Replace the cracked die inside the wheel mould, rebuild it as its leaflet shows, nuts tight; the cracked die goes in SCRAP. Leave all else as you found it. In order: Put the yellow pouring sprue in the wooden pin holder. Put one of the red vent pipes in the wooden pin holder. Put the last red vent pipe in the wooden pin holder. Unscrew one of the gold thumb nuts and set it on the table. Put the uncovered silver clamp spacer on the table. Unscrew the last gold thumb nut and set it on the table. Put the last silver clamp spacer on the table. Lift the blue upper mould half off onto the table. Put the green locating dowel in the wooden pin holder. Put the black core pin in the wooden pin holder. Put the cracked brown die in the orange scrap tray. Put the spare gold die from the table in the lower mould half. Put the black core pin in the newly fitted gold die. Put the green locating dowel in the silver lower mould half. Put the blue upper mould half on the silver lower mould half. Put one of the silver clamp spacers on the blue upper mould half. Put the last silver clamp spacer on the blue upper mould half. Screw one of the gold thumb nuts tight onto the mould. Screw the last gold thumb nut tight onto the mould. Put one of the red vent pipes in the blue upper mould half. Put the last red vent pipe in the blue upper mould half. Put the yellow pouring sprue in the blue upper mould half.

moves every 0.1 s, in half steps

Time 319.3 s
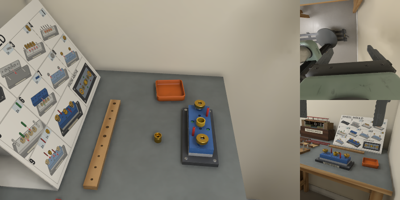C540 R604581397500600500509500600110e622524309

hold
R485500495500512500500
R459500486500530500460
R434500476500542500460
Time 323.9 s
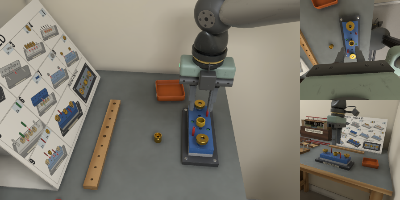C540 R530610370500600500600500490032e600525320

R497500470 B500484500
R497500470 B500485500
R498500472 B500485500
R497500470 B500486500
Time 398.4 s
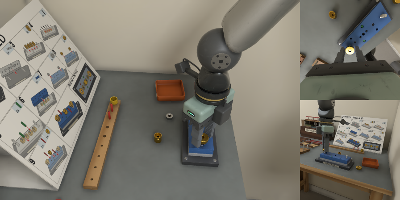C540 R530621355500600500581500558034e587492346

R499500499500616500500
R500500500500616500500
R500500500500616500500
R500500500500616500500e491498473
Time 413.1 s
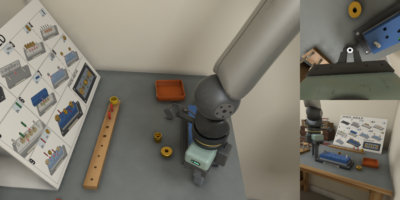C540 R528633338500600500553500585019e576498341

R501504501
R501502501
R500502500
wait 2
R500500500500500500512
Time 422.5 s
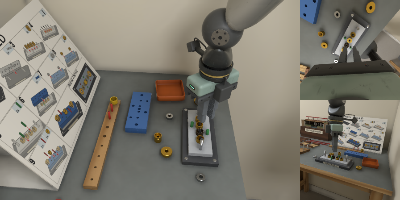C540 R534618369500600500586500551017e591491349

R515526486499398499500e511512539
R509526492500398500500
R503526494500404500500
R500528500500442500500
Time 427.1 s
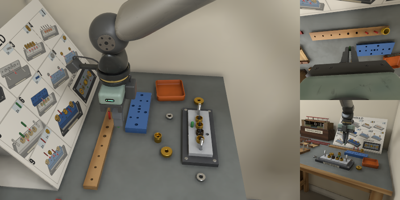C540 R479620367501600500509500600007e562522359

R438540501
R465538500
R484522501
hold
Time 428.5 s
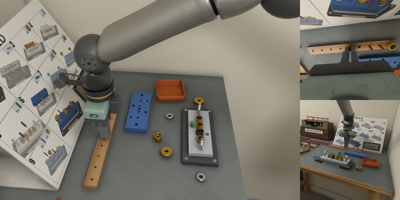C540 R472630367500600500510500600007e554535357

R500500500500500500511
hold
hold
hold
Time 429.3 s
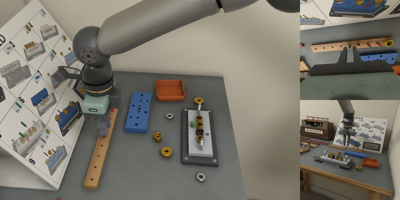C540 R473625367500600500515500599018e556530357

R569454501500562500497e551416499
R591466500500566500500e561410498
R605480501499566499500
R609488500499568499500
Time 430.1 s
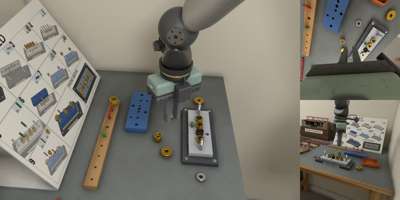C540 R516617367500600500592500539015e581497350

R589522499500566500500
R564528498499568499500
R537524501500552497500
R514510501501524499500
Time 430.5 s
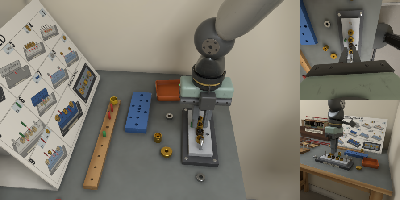C540 R531622367500600500600500493015e584493345

hold
hold
hold
hold
R499506499
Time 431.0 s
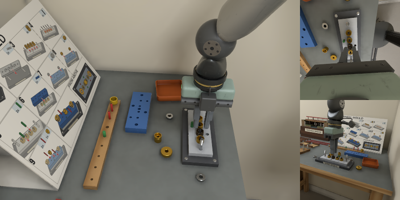C540 R531622367500600500600500490015e584493345

R499514499e498508513
R500518500e495510515
R501516501e491508508
R501510499e491504503
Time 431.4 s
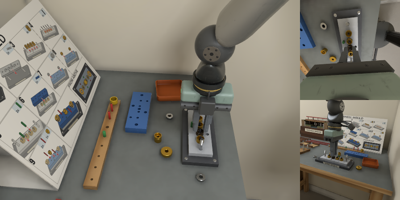C540 R531625367500600500600500490015e583495347

R500506500e497502500
R500502500e500502500
hold
hold
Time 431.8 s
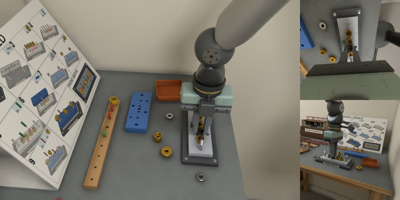C540 R531626367500600500600500490015e582495347

R500500500499500501486
hold
hold
hold
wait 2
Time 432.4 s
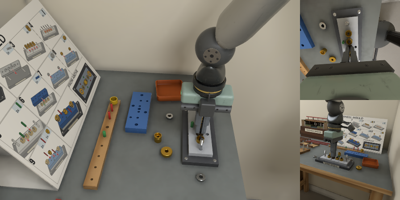C540 R531626367500600500600500490004e583495348

R500488500
R500476500
R500470500
R496468498
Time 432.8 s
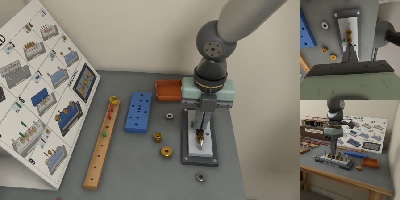C540 R531622367500600500600500491004e585493346

R473464498
R448464494
R425474490
R410484488
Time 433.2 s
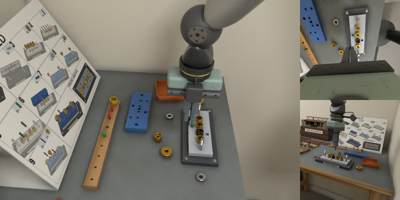C540 R521614366500600500600500491004e583494344

R404494488
R404498488
R404502488500500500500
R406506487
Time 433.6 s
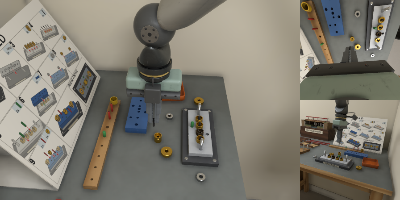C540 R502613363500600500600500490004e571503344

R406512487
R406518487
R410528488
R418534491
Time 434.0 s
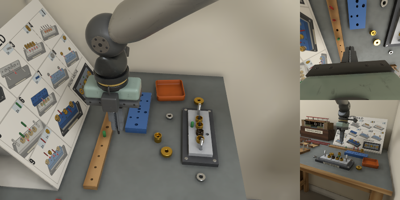C540 R479618360501600500600499490004e557518342

R442538494
R469538496
R487522498
R497506500
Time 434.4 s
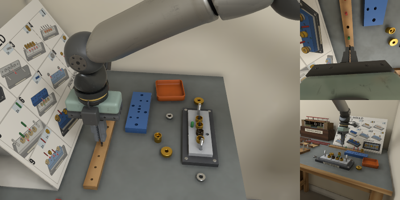C540 R470625359501600500600499490004e551529342

hold
hold
R500502500
R500506500e501502507
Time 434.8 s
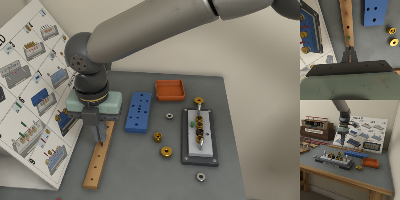C540 R470625359500600500600500490004e551529342

R500514500
R501518501
R500512500
R500504500
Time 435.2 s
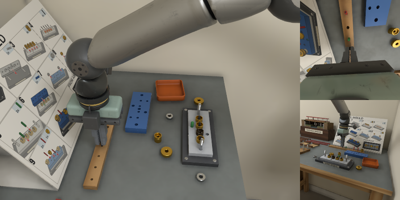C540 R470628359500600500600500490004e550530343

hold
hold
R500500500500500500511
hold
hold
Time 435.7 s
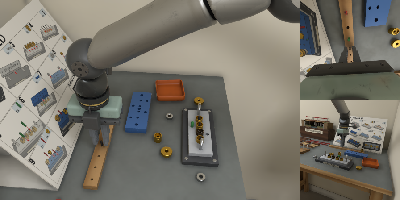C540 R470628359500600500600500490015e550530343

hold
R500494500
R500482500
R513470502
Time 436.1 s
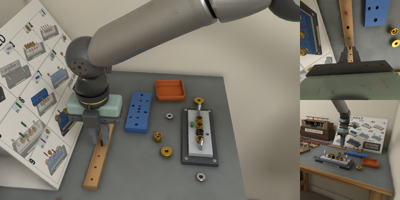C540 R470626359500600500600500490015e551529343

R537462504
R562464508500500500514
R579472511
R589484513
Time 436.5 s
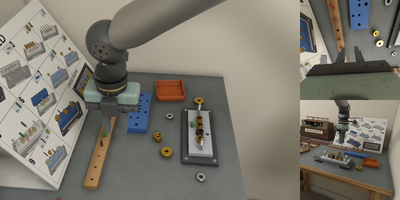C540 R483619361500600500600500490029e559515343

R593490512
R594494513
R594498513e555450509
R593502512e553458510
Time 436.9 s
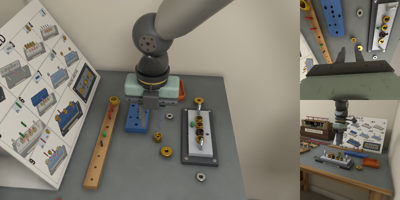C540 R504618364500600500600500491029e572502345

R593504512
R592510510
R589516510
R572520510
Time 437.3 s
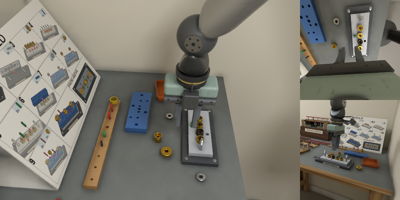C540 R522619366500600500600500490029e582495345

R551524507
R528522504
R511512503
hold
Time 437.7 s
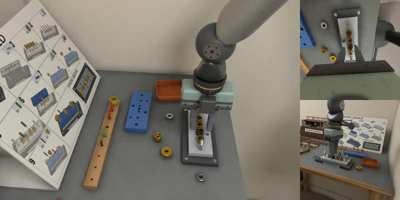C540 R531624367500600500600500491029e584494347

hold
hold
R500506500
R500512500
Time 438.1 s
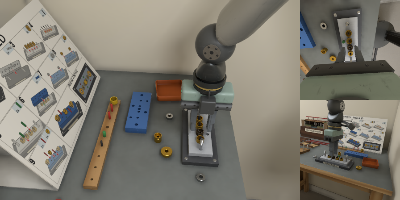C540 R531625367500600500600500490029e583494347

R500516500
R500518500
R500514500
hold
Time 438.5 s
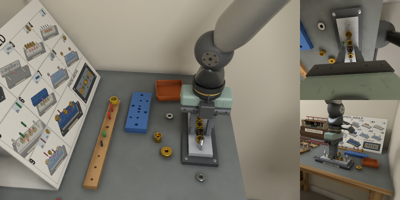C540 R531628367500600500600500490029e581496348

hold
R500500500500498500471
hold
hold
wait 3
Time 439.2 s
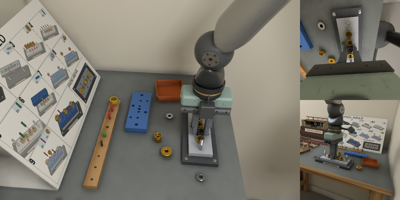C540 R531628367500600500600500491018e581496348

R500490500
R500478500
R500468500
R498466504
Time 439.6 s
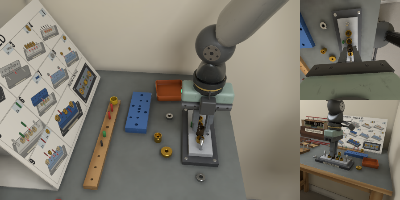C540 R531624367500600500600500491018e584494346

R491464525
R483464549
R478474570
R474484584e494522541
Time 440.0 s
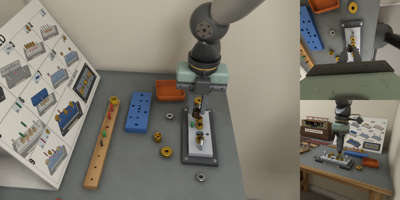C540 R528617377500600500600500491018e586494349

R470492591e490530548
R470498591e484534548
R471504590e480540546
R471510590e478544547
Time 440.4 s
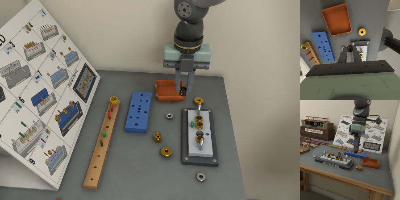C540 R522616397500600499600500491018e582502360

R471518587e478550547
R475526578e477554543
R482532557e482546533
R490532534e485532522
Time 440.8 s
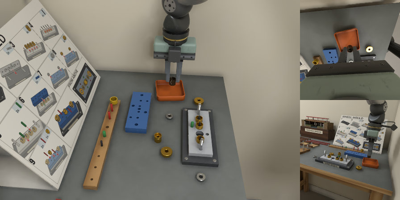C540 R516621414500600499600500491018e577513369

R495520515e493516510
Re499504501
hold
hold
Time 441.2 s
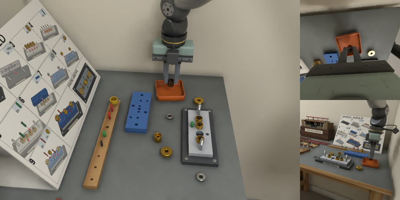C540 R516624416500600500600500491018e576515371

R499512499
R497526497
R497530500
R500524500
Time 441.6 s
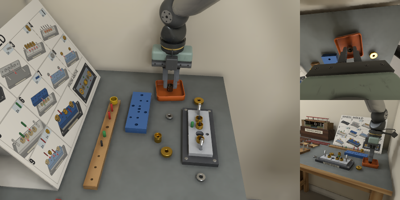C540 R515629415500600500600500491018e575518372

R500514500
R499506499
hold
hold
R500502500500502500511
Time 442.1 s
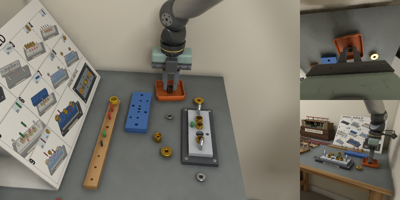C540 R515630415500600500600500491018e574518372

hold
hold
hold
R500492500
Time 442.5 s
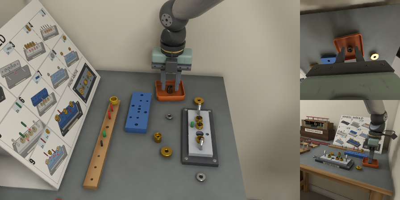C540 R515630415500600500600500490029e574519372

R500478500
R498468486
R493464463
R487468439
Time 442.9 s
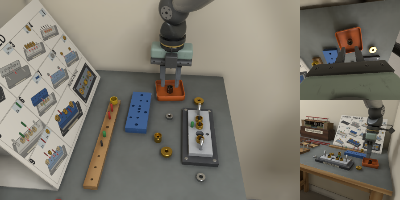C540 R514623410500600500600500490029e575514368

R484478422
R481488412e497472459
R481494409e496478460
R482500410e490480457
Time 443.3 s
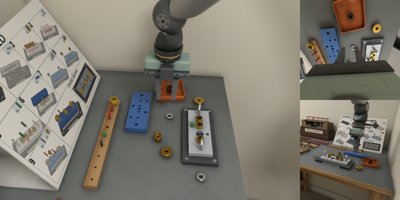C540 R510621390500600500600500490029e575508359

R482504410e487484457
R482510413e484490460
R482516416e483496461
R486520429e483502470
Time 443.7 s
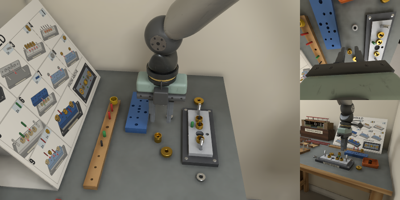C540 R506624371500600500600500490029e571505350

R490526452e484508482
R495524474
hold
hold
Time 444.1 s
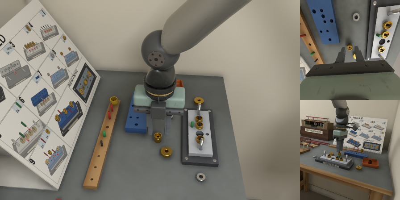C540 R505627366500600500600500490029e568507347

hold
R499506499
R497512500
R497518500
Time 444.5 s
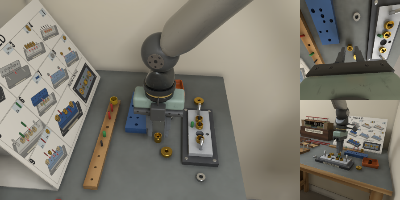C540 R505629366500600500600500490029e568507347

R500518500
R500512500
R500506500
hold
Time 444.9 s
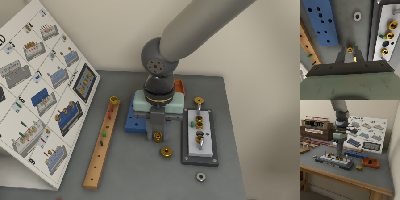C540 R505631366500600500600500490029e567509348

hold
R500500500500500500471
hold
hold
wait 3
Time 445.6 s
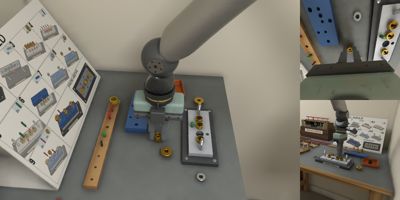C540 R505631366500600500600500490018e567509348

R500492500
R503482500
R513466499
R528454501
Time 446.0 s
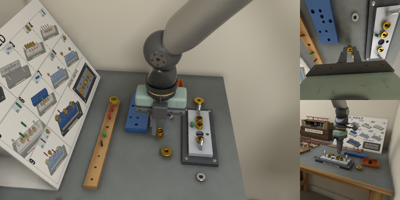C540 R507626366500600500600500490018e569506347

R551456502
R569468504
R579482503
R579492503
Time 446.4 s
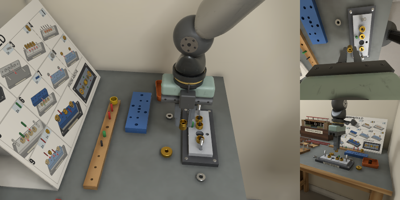C540 R522620367500600500600500490018e580496345

R565506502
R550518500
R528522501
R508520500
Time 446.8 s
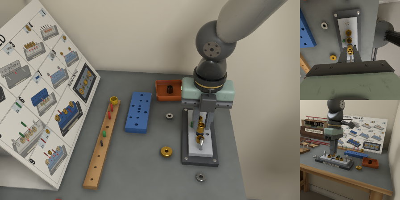C540 R531623367500600500600500490018e584494346

R500514500
hold
hold
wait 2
R500504500
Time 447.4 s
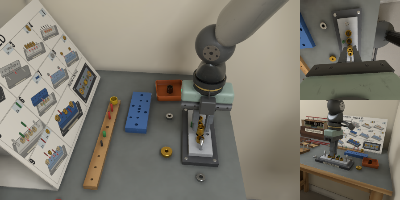C540 R531625367500600500600500490018e583494346

R500514500e495508510
R500520500e491510511
R499514501e493506504
Re496502501
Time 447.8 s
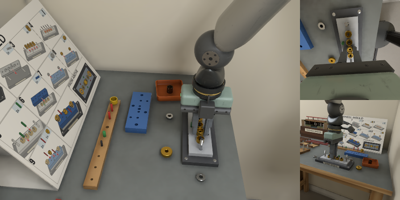C540 R531628367500600500600500490018e581496348

hold
R500500500
hold
hold
R500500500500500500511
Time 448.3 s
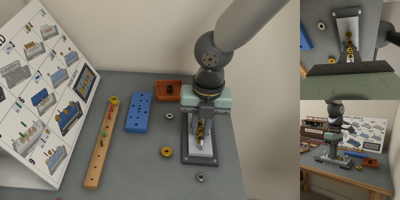C540 R531628367500600500600500490018e581496348

hold
hold
hold
R500498500
R500486500
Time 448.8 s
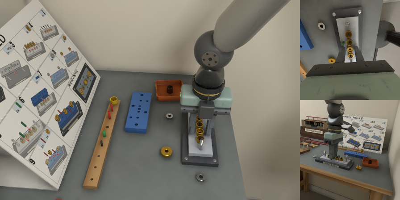C540 R531628367500600500600500490029e581496348

R496474498
R469464496
R438460492500500500486
R413470488
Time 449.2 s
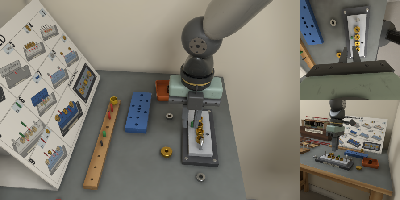C540 R522620366500600500600500490015e581495345

R397482486
R390490485e448542500
R390496485e445550499
R393502488e442556497
